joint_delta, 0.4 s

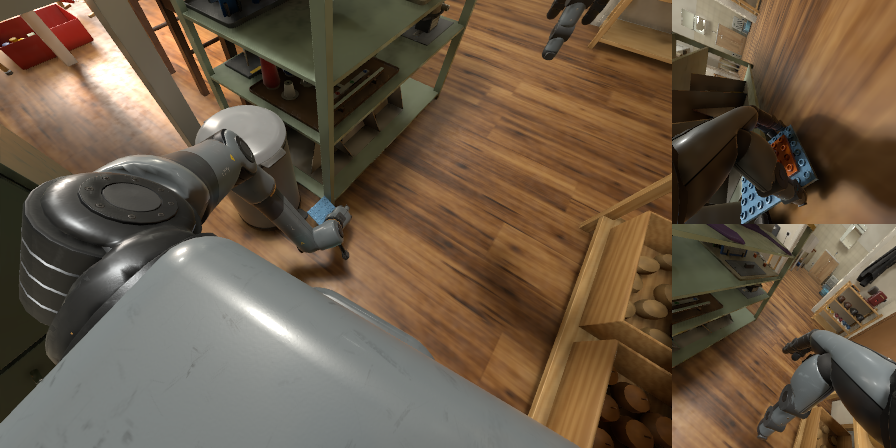R joints 85 42 -40 81 -123 99 -135, 616 -34 678, 0 0 -100, 100 0 0, 96, tips 17 -13 122, 29 106 123, 6 107 125, -18 107 121. L joints 47 40 -120 75 -8 -55 109, 484 258 39, 11 45 -88, -98 18 -3, 91, tips 16 5 124, 29 -102 125, 6 -103 125, -13 -42 56. Torso joints 123. Base. Head 30 62. Camera 106 32 859, 41 24 -88, 50 -87 0

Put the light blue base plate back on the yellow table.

L535481510588555415456485t502482502i499511503m500507500r500500500 B500500500
